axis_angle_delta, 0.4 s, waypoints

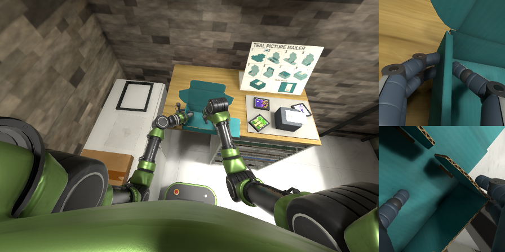R 503 -81 37, -15 -26 -95, -67 -68 29, 91, tips 0 -55 145, 12 53 147, -12 53 146. L 584 93 45, 76 -14 -63, -3 -98 18, 13, tips 0 19 143, 12 -10 145, -12 -13 145. Base. Camera 95 8 815, 45 6 -89, 13 -99 0

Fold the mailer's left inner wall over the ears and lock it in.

right position: -0.4 -0.1 -0.8; rotation: -0.65 0.76 0.07 2.2; gripper: 9.3; thumb: 0.0 -0.3 0.1; index: 0.0 -0.1 -0.1; middle: 0.0 0.0 0.0
left position: 0.0 0.0 -0.2; rotation: 1.00 -0.06 0.00 2.4; gripper: 0.0; thumb: 0.0 0.0 0.0; index: 0.0 -0.1 0.1; middle: 0.0 0.0 0.0
base: 0.0 0.0 0.0
